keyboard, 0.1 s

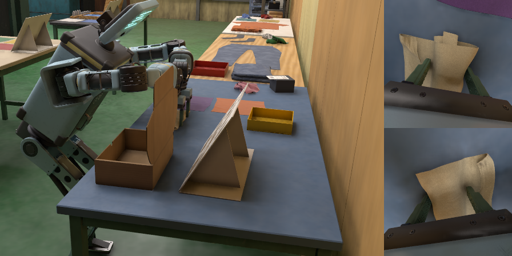R -68 648 1847, 0 100 0, -97 0 23, 77. L -39 649 1976, -1 100 0, 97 1 -24, 73. Base. Camera 662, 1 34 94, 100 -3 0

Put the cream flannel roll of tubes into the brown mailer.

R> x4
